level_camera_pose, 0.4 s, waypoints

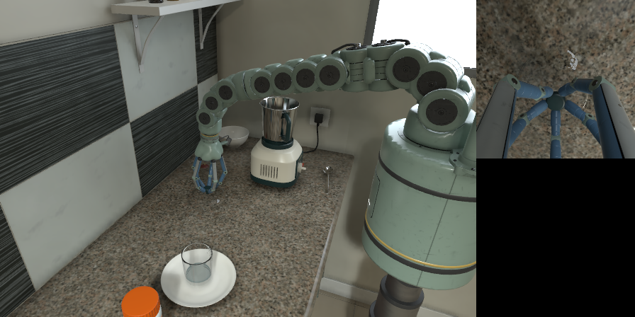R -110 692 1041, -8 100 4, -17 3 -99, 23, tips 0 -17 191, 17 -5 191, 11 15 191, -11 15 191, -16 -5 191. Camera 738, 0 48 88, 100 0 0
R473673510492600504483503401023t500500500i500500500m500500500r500500500l500500500

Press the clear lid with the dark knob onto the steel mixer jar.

R472671510492600504483503401008t500521491i471510487m483477487r517476487l529510486
